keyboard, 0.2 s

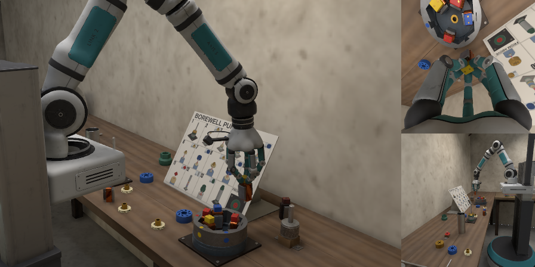R 137 446 1101, 10 99 3, 78 -10 61, 15, tips 0 -17 146, 16 -5 146, 9 12 146, -9 12 146, -17 -6 146. Base. Camera 638, 1 28 96, 100 -2 0

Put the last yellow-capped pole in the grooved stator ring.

> a20 f7 s7 k1 q2 j3 x15 index -1 0 0 middle 1 0 0 ring -1 0 -1 little 0 1 -1
